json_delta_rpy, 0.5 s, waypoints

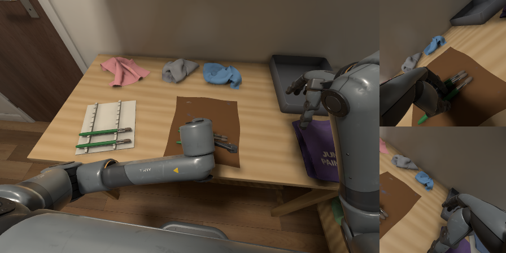R 462 -230 208, 0 0 -100, 100 0 0, 96, tips 17 -13 122, 29 106 123, 6 107 125, -18 107 121. L 433 4 21, 0 -1 -100, -100 0 0, 18, tips 17 -28 124, 25 -63 125, 6 -62 125, -14 -59 121. Base. Head 8 55. Camera 121 10 550, 57 8 -82, 14 -99 0

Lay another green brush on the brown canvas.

{"right": {"position": {"x": 0.1, "y": 0.1, "z": 0.0}}, "left": {"position": {"x": 0.1, "y": 0.0, "z": 9.9}, "thumb": {"thumb_x": 0.0, "thumb_y": 0.6, "thumb_z": 0.0}, "index": {"index_x": -0.4, "index_y": -0.1, "index_z": 0.0}, "middle": {"middle_x": 0.0, "middle_y": -0.5, "middle_z": 0.1}, "ring": {"ring_x": 0.4, "ring_y": -0.1, "ring_z": 0.0}}}
